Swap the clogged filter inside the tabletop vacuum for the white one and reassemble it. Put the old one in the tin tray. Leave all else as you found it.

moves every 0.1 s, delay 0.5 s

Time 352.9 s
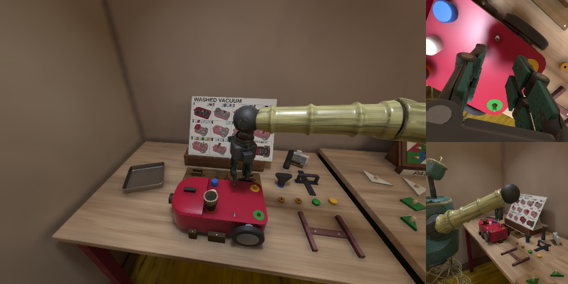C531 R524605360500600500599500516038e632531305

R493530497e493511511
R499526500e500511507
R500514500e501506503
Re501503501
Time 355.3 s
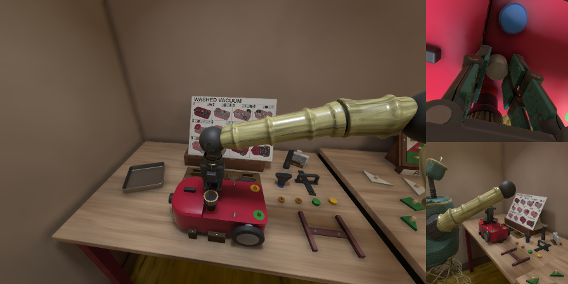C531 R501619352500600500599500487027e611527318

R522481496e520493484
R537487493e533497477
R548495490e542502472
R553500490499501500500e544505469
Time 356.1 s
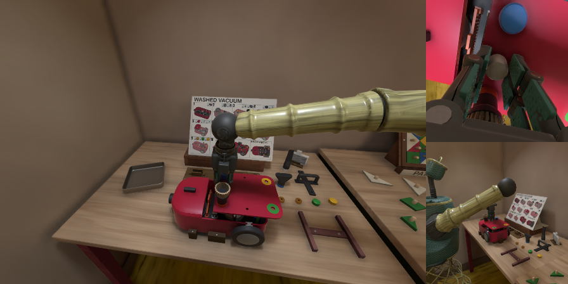C531 R513607349500600500599500487027e620523310

R552504490e536512461
R551508490500501499500e533515462
R550514491e531518463
R546523491e527521467
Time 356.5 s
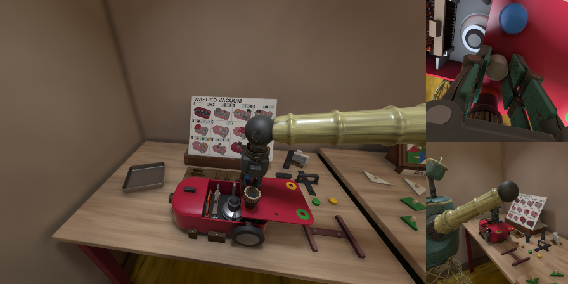C531 R536607345499600500599501486027e640527294

R543530492e523523471
R540534493e521523473
R539535492e518523474
R538535492e517524474
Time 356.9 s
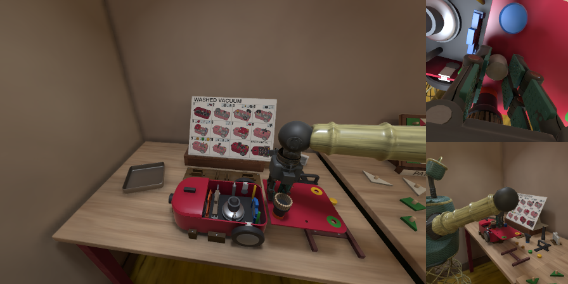C531 R562611340499600500599501485027e660535273

R536534493500501499500e515522475
R526533495e510518484
R514528497e505514494
R504520499e502510501
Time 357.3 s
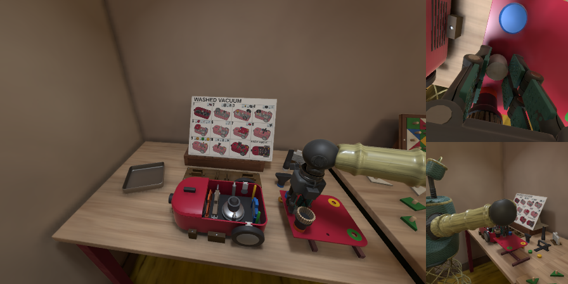C531 R580626336499600500599501485027e670546259

R500511500
R499505500
hold
hold
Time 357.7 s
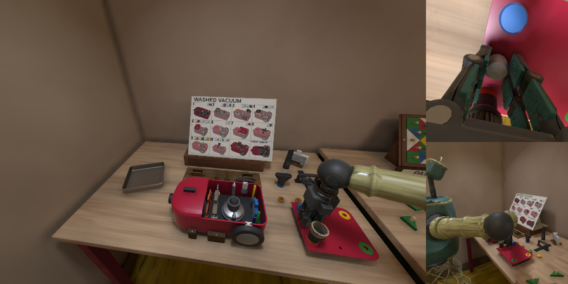C531 R592641333499600500599501485027e675555251

R500499500
hold
hold
hold
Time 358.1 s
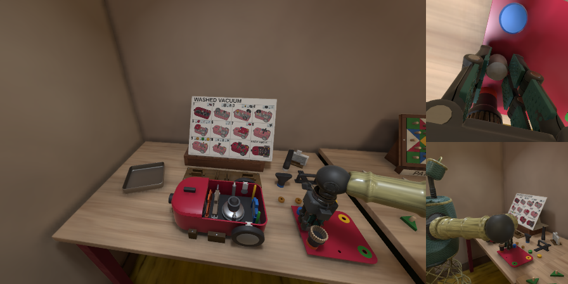C531 R592644334500600500599500485027e675556252

R499500500500500500511
hold
hold
hold
hold
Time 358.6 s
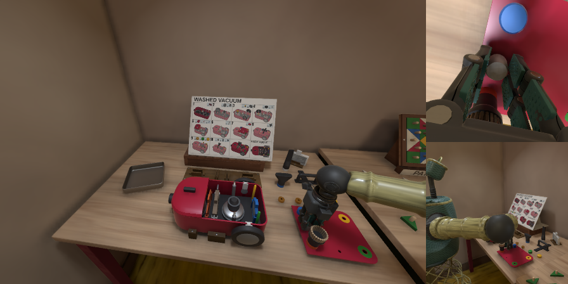C531 R592643333500600500599500485027e675556252

hold
R499490500
R499479500
R499467500e499488494
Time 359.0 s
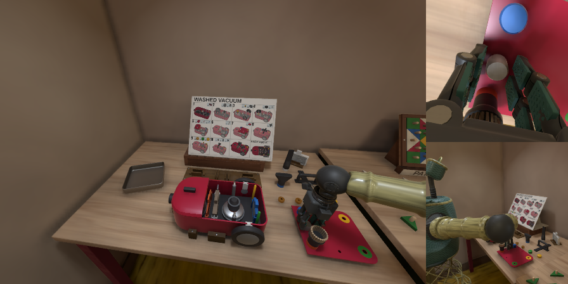C531 R592644333500600500599500484038e675556252

R496461500500500500480e498486495
R484464503e492481508
R469471507e486480524
R457479509e480480536
R451486510e477481542
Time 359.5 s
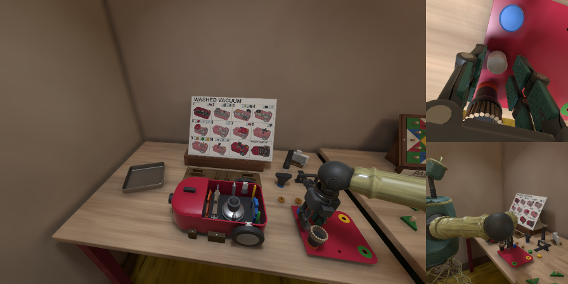C531 R592635333500600500599500484038e675553250

R450488509500499500500e474482543
R450489510e472483542
R449489510e470484541
R449490510e468485540
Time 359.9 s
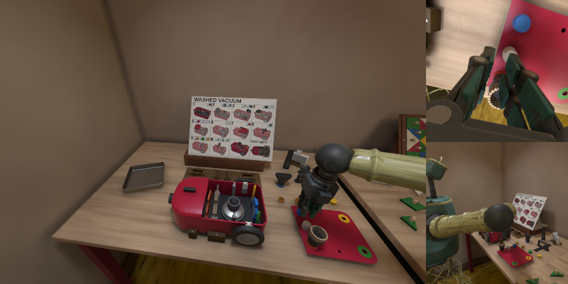C531 R583623335500600500599500484018e672546254

R449493510e466487540
R449498510e465490539
R449500510500499501500e463492538
R449501510e461493537
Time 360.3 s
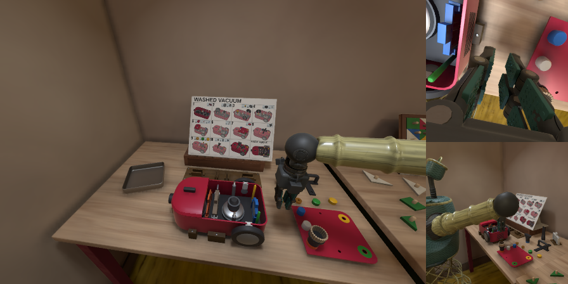C531 R558617340501600500599499485018e657536278

R449501510e460494535
R448501510e458496534
R449502510e458499532
R453505509e460499528
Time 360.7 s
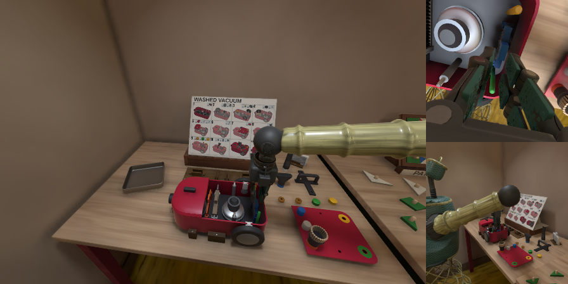C531 R536615345501600500599499486018e641530296

R468512506e472503520
R484517503e486507512
R495512501
hold
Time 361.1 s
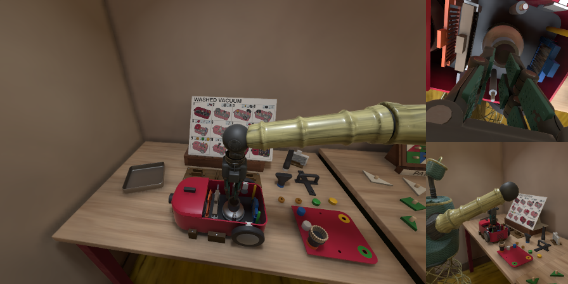C531 R513616349501600500599499486018e623528311

hold
hold
R501507500500499500500
R501514500
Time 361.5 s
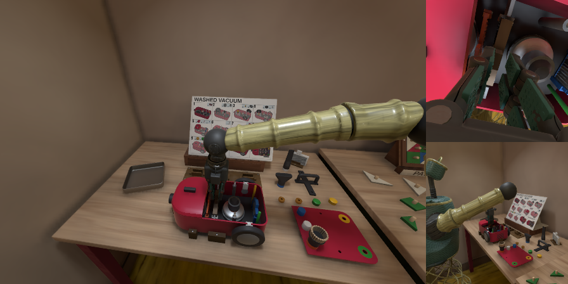C531 R504621351500600500599499486018e614530317

R501517500e501509504
R501515501e502510504
R501510500
hold
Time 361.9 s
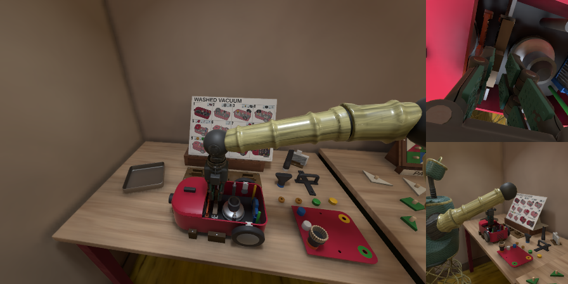C531 R504621351500600500599500486018e614530318

hold
R500499500500500500490
hold
hold
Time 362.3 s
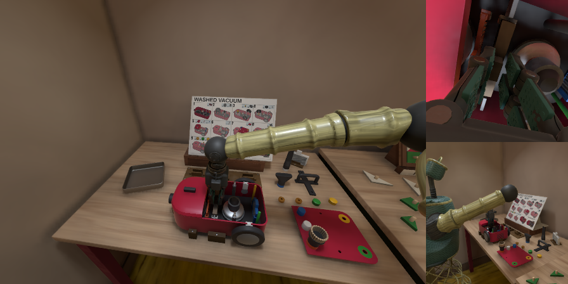C531 R504629351500600500599500487018e614534319

hold
hold
R499500500500500500496
R499500500500500500504
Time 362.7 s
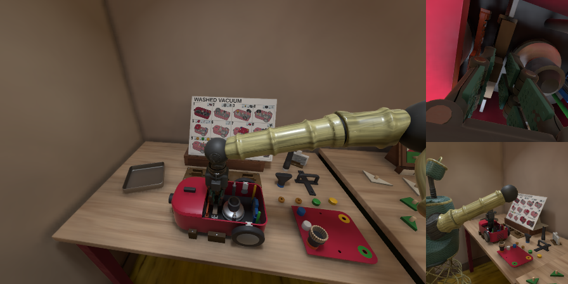C531 R504629351500600500599500487012e614534319

hold
hold
R500500500
hold
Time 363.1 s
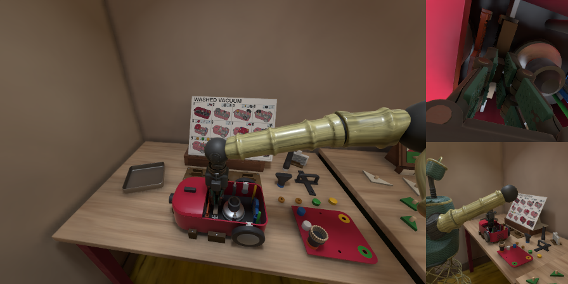C531 R504629351500600500599500487011e614534319

hold
R500490500
R500481500e503491494
R499473500e504489493
R499469500e503487492
R499468500e502486492
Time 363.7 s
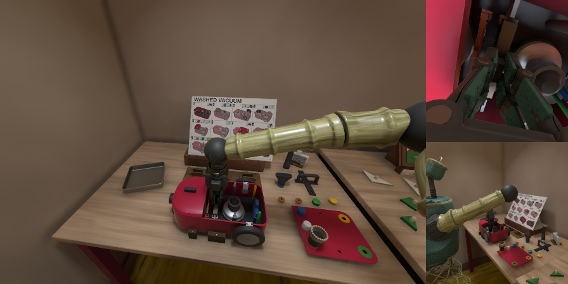C531 R504629351500600500599500487011e614534319

R499470500
R500471499
R500473500e503488492
R498472501500499501500e502491494
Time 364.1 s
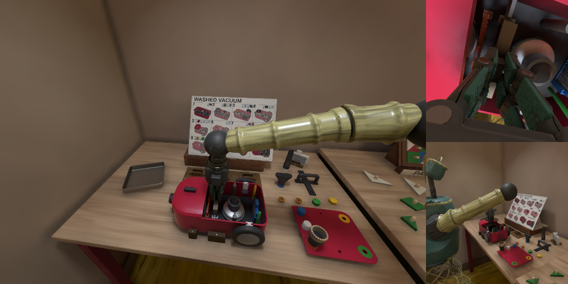C531 R504620351500600500599500487011e614531317

R495471503500500502500e500491494
R484470509501500505500e497496499
R471474516501499509500e493504507
R462485523501498512500e488511514
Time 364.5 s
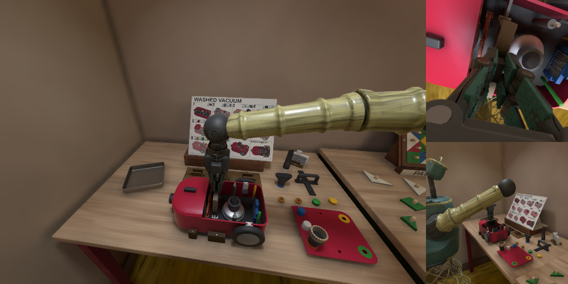C531 R504607351500600500599500487011e615524314

R456496527501498514500e485518519
R454500527502498514500e483522521
R454501527502498514500e482525522
R454502527502499514500e481525521
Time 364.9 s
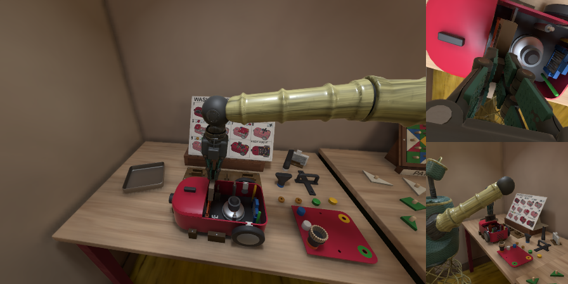C531 R499594354494600501599506488011e615521312

R454503527502499514500e480526520
R454505527502498514500e479529520
R454507527502498514500e478531520
R455509527502499515500e478533519
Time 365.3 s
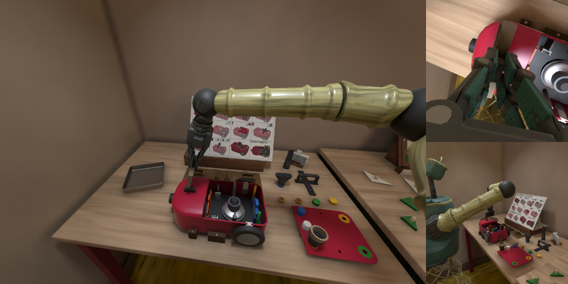C531 R478592367473596502596527492011e605530322

R455512526501499515500e477536518
R458518525501499514500e477541517
R460525524501499514500e480547515
R462530522501499515500e479550514
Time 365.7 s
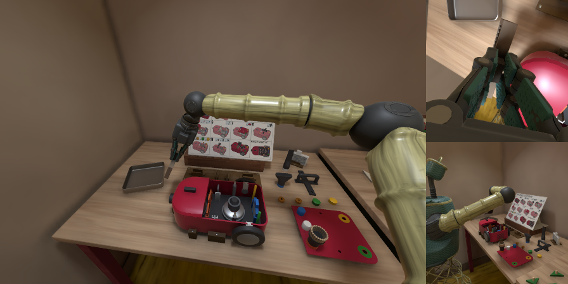C531 R461593378456590502590544494011e598539329

R464532521501499514500e480553511
R465534520501499514500
R464535520501499514500
R465534520501499514500e473559503
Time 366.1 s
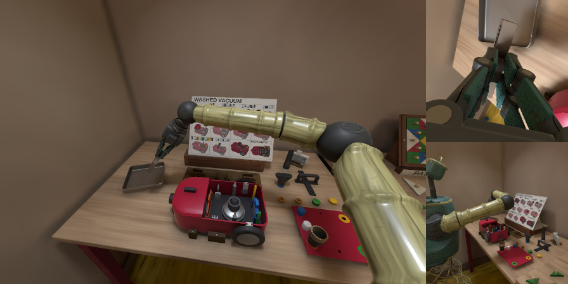C531 R442599389439579502579561496011e587554337

R467532519501499513500e471559500
R475528514501499510500
R485522507501500506500
R494513502
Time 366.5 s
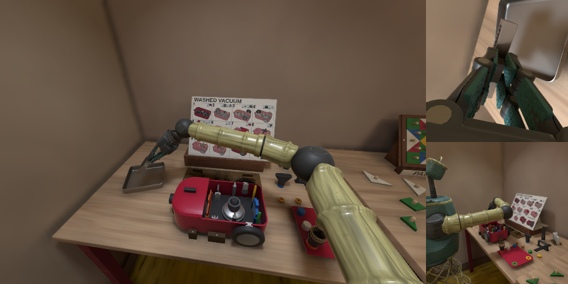C531 R424615400422562501562578499011e575583343

hold
R500501500
hold
R500501499
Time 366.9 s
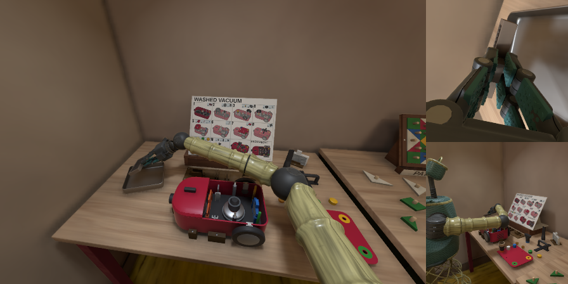C531 R414626406414551499551586500011e566600342

R500508500
R500517500
R500522500e498518497
R500524500
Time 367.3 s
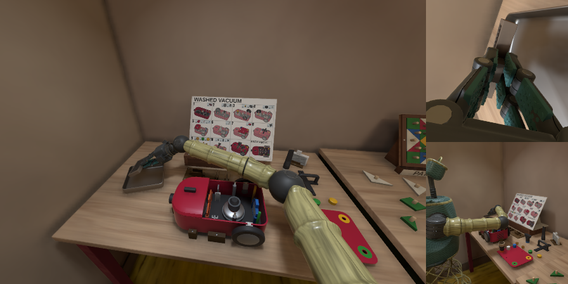C531 R413628407413550500550587500011e564603342

R500522500
R500519499
R500514499
hold
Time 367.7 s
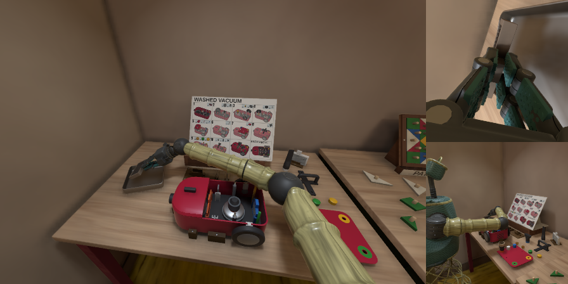C531 R413633407413550500550587500011e564605342

R501501502499500500500
hold
hold
hold
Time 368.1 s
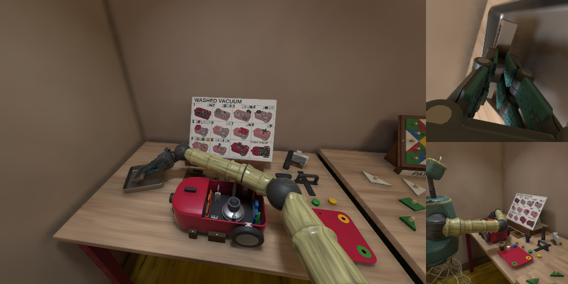C531 R413640408413550501550587501011e564611342

R500502500
R500500501e500496501
Re501490502
hold
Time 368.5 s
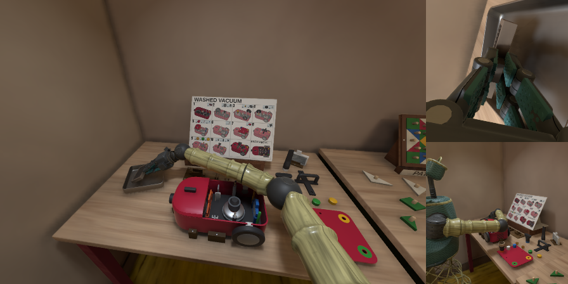C531 R413639407413550501550587501011e563610341

R500499499e501492501
hold
hold
hold
hold
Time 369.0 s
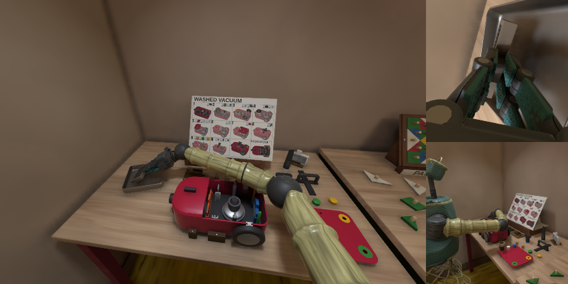C531 R413639407413550500550587500011e563608341

Re499493502
Re501481503
Re501471504
Re499469504
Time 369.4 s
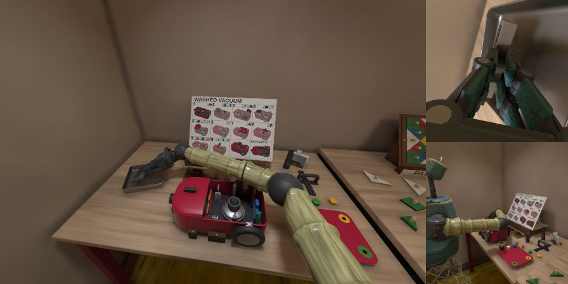C531 R413640407413550500550587500011e564606342

Re498470503
Re497472502
Re495474502
Re495474501
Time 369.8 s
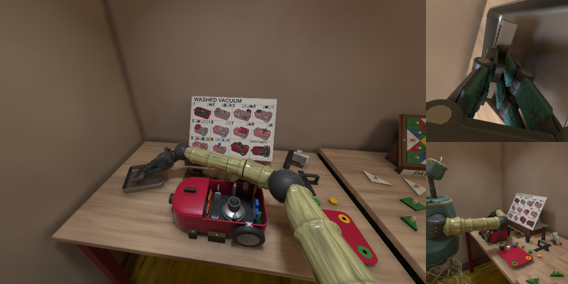C531 R413640407413550500550587500011e564602342

hold
hold
hold
R501500500
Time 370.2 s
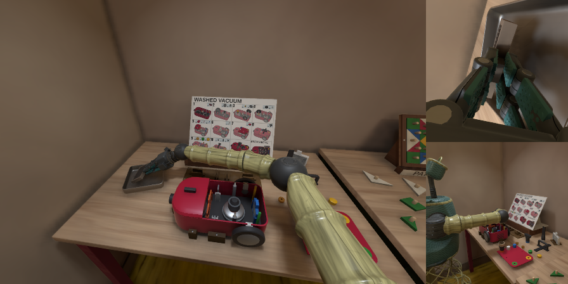C531 R413640407413550500550587500011e563590344

hold
R500500500
hold
hold
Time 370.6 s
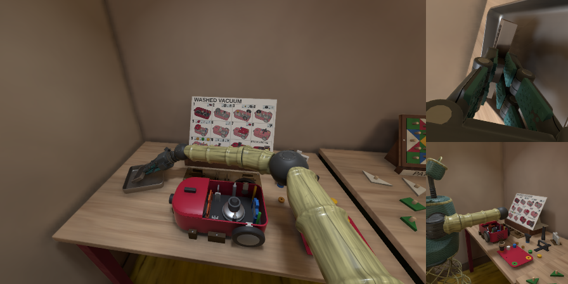C531 R413640407413550500550587500011e561583344

hold
R500501500
R500503500
R500505500
R500505500
R500505500
R500505500
R500505499
